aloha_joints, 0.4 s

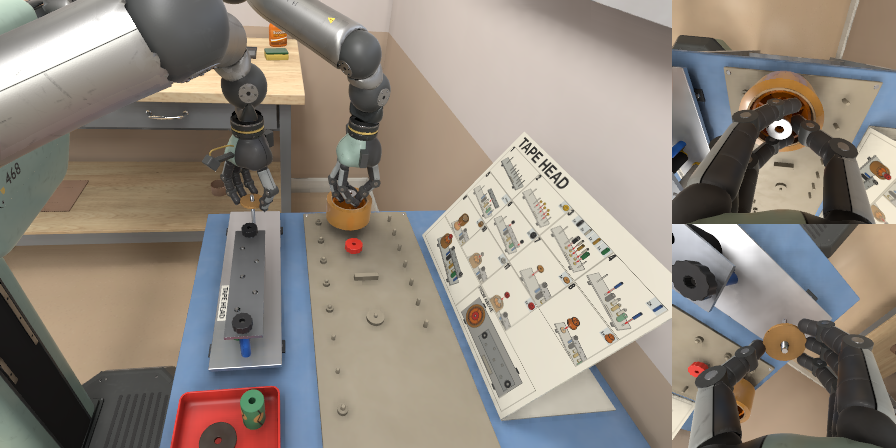R joints 114 -13 -107 89 -68 23 59, 422 150 92, 1 0 -100, -70 71 0, 44, tips 0 -30 144, 23 24 146, 0 31 146, -23 22 146. L joints 112 16 -128 73 -67 32 -35, 632 171 80, -5 -1 -100, 100 0 -5, 20, tips 0 16 145, 23 8 142, 0 -22 147, -23 7 143. Torso joints 711. Base. Camera 476 -539 583, 14 77 -63, 99 -12 7
[1.958, 0.287, -2.239, 1.268, -1.167, 0.554, -0.613, 0.16, 0.000, 0.016, 0.145, 0.023, 0.008, 0.142, 0.000, -0.022, 0.147, -0.023, 0.007, 0.143, 1.987, -0.229, -1.866, 1.561, -1.181, 0.399, 1.028, 0.35, 0.000, -0.030, 0.144, 0.023, 0.024, 0.146, 0.000, 0.031, 0.146, -0.023, 0.022, 0.146, 0.711, 0.000, 0.000, 0.000]

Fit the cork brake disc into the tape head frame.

[1.959, 0.286, -2.239, 1.267, -1.169, 0.556, -0.614, 0.04, 0.000, 0.003, 0.140, 0.023, 0.008, 0.142, 0.000, -0.001, 0.139, -0.023, 0.006, 0.143, 1.964, -0.232, -1.880, 1.562, -1.171, 0.375, 1.031, 0.23, 0.000, -0.023, 0.143, 0.023, 0.022, 0.145, 0.000, 0.024, 0.145, -0.023, 0.023, 0.146, 0.711, 0.000, 0.000, 0.000]
